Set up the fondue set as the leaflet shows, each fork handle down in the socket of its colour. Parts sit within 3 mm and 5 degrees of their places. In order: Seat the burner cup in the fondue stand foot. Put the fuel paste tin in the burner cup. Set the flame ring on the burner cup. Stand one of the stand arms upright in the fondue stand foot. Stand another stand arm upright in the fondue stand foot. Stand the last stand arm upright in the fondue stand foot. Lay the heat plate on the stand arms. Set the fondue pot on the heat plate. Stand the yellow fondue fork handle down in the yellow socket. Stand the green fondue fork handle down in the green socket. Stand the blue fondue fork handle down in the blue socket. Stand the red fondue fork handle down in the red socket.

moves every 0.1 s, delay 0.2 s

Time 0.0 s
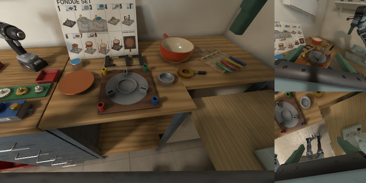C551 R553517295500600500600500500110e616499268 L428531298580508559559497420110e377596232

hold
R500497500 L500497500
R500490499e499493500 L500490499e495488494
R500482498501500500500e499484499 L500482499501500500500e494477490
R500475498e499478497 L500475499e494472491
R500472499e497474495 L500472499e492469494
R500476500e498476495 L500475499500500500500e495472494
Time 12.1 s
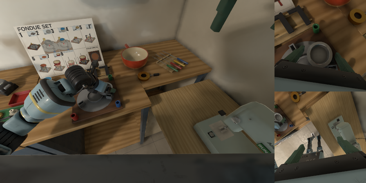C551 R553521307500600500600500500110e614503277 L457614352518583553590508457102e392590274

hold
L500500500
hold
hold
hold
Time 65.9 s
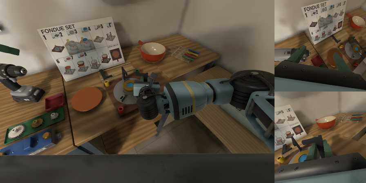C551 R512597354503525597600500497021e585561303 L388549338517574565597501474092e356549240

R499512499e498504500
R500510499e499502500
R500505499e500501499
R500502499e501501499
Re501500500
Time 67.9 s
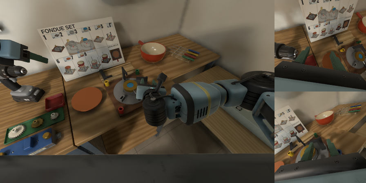C551 R515591343499537593599515495049e590560301 L402566345505578562600499493061e361558252

R537473512490508513500e535485484 L536526519496489499500
R540474513491509513503e535485482 L535525520496489499494
R542478512490509512500e534487480 L535526520496489500500
R543479511490508513500e533489477 L535525519497489500497
R543481507490508513500e532490474 L535524520497489499500e534505528
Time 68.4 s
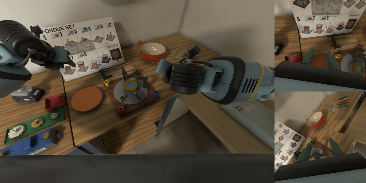C551 R534575349500554584590536476059e609552294 L422580356493583556599498514043e377569273

R542485503490507513500e530492473 L535526520496489499500e532498527
R538488497491505513500e529493471 L534526521496489499500e531493526
R535494493491504511500 L532528522496489499500e534496524
R526495493493502508500 L525526522497490500500e532495520
R516498494495501506500 L519526520497491500500e528496515
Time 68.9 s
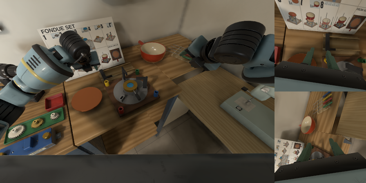C551 R557567350495569572575550457059e626546279 L442595367483587547594499535040e395571289

R508500496 L512520515498493499500e522499510
R502500499 L507514510499496499500
L503507505
hold
L500500500500500500500
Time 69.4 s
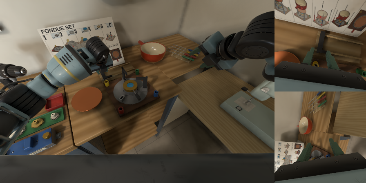C551 R563566348491573568571553453059e632545271 L449606376477588541588501548040e410570297

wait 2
L498508504
L496517508
L495520509
L495518509
L495517508
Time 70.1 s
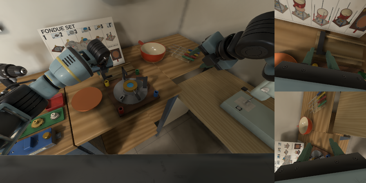C551 R563566348491573568571553453059e632546272 L449610377477588541588501548040e411571297

L496515507
L497513506
L497511505
L498507503
hold
